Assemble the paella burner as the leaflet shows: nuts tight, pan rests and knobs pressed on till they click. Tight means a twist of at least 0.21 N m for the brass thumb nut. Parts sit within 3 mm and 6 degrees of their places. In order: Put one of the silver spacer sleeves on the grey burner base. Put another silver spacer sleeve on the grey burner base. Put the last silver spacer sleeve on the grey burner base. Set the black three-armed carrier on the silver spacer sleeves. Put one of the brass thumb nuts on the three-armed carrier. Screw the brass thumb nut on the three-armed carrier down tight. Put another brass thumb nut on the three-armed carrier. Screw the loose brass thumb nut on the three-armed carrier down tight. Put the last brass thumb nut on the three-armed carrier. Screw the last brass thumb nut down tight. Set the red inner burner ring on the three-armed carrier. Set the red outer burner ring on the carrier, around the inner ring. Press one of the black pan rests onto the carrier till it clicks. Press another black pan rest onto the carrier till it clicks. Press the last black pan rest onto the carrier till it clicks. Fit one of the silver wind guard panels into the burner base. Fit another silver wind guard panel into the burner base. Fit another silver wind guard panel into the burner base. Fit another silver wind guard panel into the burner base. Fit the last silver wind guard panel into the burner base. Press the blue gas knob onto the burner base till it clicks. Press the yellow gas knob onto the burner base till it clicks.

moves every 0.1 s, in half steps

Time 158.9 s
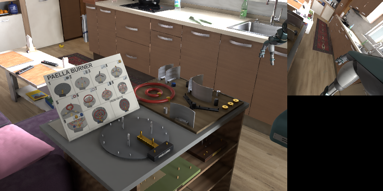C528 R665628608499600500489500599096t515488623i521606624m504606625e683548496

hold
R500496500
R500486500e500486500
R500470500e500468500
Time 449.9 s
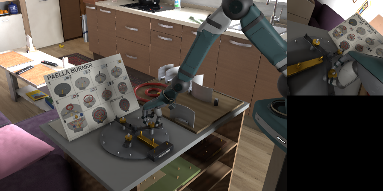C528 R507668511500600500407500536013t512527624i518566625m507544569e574537489

hold
Rt503498500i499501500
Rt501495500i499504500
Rt499495500
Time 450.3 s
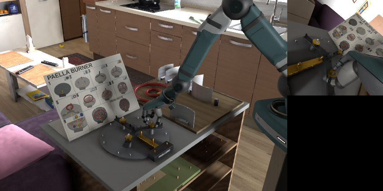C528 R507668511500600500407500536016t517525624i515568626m507544569e574537489

Rt493497499i505502499
Rt486502500i512498500
Rt483507500i516494500
Rt487509500i513492500
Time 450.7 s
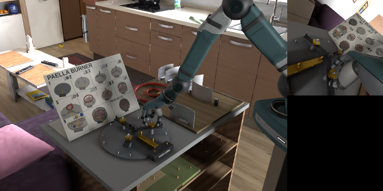C528 R507668511500600500407500536018t507523624i524569626m507544569e574537489

Rt496510500i505491499
Rt505512499i496488497
Rt510514498i492486496
Rt512509499i493490497
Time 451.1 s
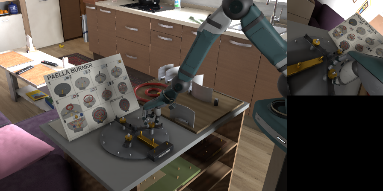C528 R507668511500600500407500536003t500533624i531559625m507544569e574537489

hold
Rt512508498i493491496
Rt513509498i493490496
Rt513510497i492490496
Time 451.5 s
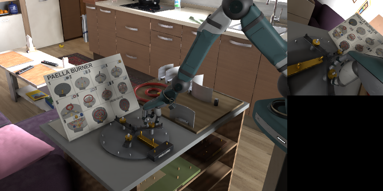C528 R507668511500600500407500536007t503531624i527561625m507544569e574537489

Rt514511496i493489495
Rt513513495i493488495
Rt512514495
Ri498486496
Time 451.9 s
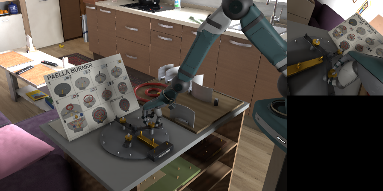C528 R507668511500600500407500536013t513527624i517566625m507544569e574537489

Rt504499500i498501500
Rt502496500i498503500
Rt502495500i499504500
Rt497497500i503503500
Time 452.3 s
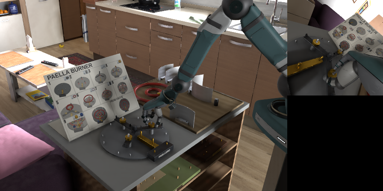C528 R507668511500600500407500536018t517524624i515569625m507544569e574537489

Rt489500500i510500500
Rt483505500i515495500
Rt484508500i515492500
Rt492509500i508491499
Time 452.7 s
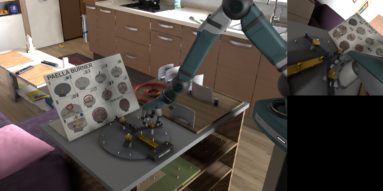C528 R507668511500600500407500536014t501526624i530566626m507544569e574537489

Rt502511499i499489498
Rt509514498i492487496
Rt510513498i492487496
Rt511508500i493490497
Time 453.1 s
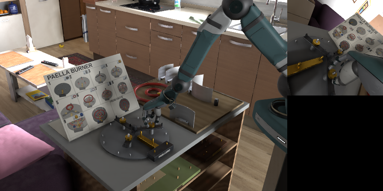C528 R507668511500600500407500536003t500534624i530559625m507544569e574537489

Rt512508499
Rt513508498i493491496
Rt513510497i492490495
Rt513511496i492490495
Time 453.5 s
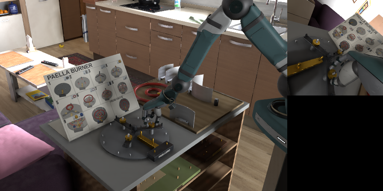C528 R507668511500600500407500536009t505529624i526562625m507544569e574537489

Rt513512496i493489496
Rt512514496i495487496
Ri496486496
Rt508515495
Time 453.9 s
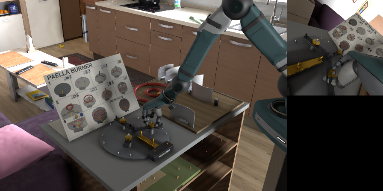C528 R507668511500600500407500536013t515527624i516566626m507544569e574537489

Rt502498499i498502499
Rt501495500i500505500
Rt498495500
Rt492498500i507501500
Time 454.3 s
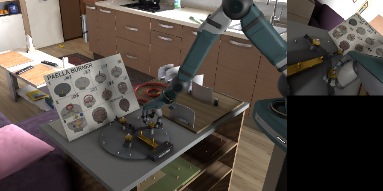C528 R507668511500600500407500536019t517523624i515570625m507544569e574537489

Rt485502500i513497500
Rt483507500i516493500
Rt488509500i511492500
Rt498511500i503490499
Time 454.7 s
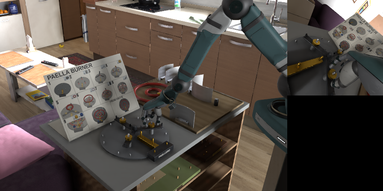C528 R507668511500600500407500536011t499528624i532564626m507544569e574537489

Rt507513499i495487497
Rt511514498i492486496
Rt512508499i493490497
hold
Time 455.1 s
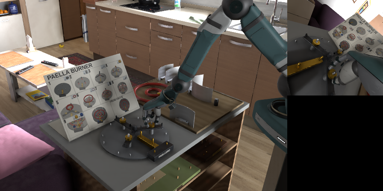C528 R507668511500600500407500536003t500534624i530559625m507544569e574537489

Rt512508498i493490496
Rt513509497i493490495
Rt514510497i493490495
Rt514511496i493489495
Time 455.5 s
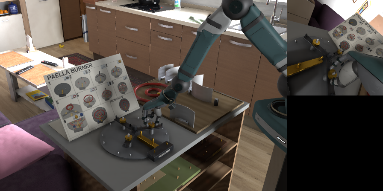C528 R507668511500600500407500536009t505529624i525563625m507544569e574537489

Rt513513496i493488496
Rt511514496i494487496
Rt509515496
Rt504499500i498501500
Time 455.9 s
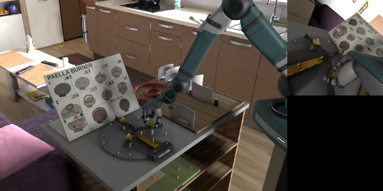C528 R507668511500600500407500536013t516527624i515566626m507544569e574537489

Rt502496500i499504500
Rt500495499
Rt495497499i504502499
Rt487501500i511499500
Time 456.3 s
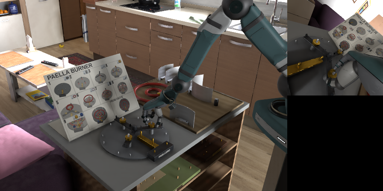C528 R507668511500600500407500536019t516522624i515570625m507544569e574537489

Rt483506500i516495500
Rt485508500i514492500
Rt494509500i506491499
Rt504512499i498489498
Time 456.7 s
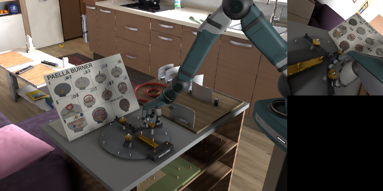C528 R507668511500600500407500536009t498530624i532562625m507544569e574537489

Rt510514498i492486496
Rt512509499i493489497
hold
Rt512508499i494490496
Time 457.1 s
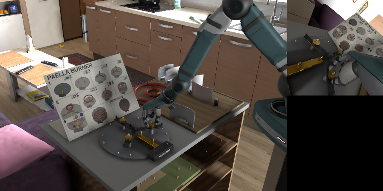C528 R507668511500600500407500536004t501532624i529560625m507544569e574537489

Rt513509498i493490496
Rt513510497i492490495
Rt514511496i492490495
Rt514512496i493489495
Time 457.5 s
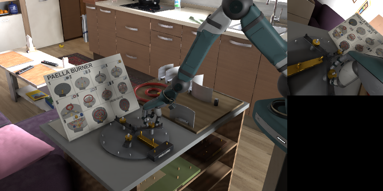C528 R507668511500600500407500536010t507529624i523564625m507544569e574537489

Ri494487496
Rt511515496
Rt505500500i497500500
Rt503497500i499502500
